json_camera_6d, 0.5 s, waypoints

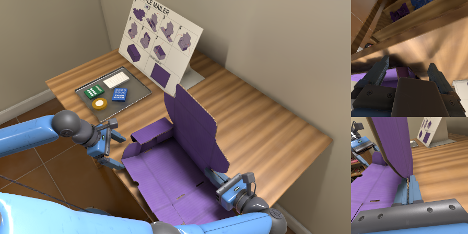R 108 169 793, -60 -46 66, 79 -46 40, 6. L -189 122 868, 51 46 73, -7 -82 57, 93. Base. Camera 774, 0 -64 -77
{"right": {"position": [0.108, 0.169, 0.793], "rotation": [-0.121, -0.759, -0.640, 0.790, -0.464, 0.401], "gripper": 0.006}, "left": {"position": [-0.189, 0.122, 0.868], "rotation": [-0.859, 0.341, 0.383, -0.071, -0.818, 0.570], "gripper": 0.093}, "base": [0.000, 0.000, 0.000]}

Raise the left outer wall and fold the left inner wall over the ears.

{"right": {"position": [0.108, 0.170, 0.794], "rotation": [-0.135, -0.767, -0.627, 0.789, -0.466, 0.400], "gripper": 0.000}, "left": {"position": [-0.167, 0.098, 0.864], "rotation": [-0.856, 0.367, 0.363, -0.041, -0.751, 0.660], "gripper": 0.093}, "base": [0.000, 0.000, 0.000]}
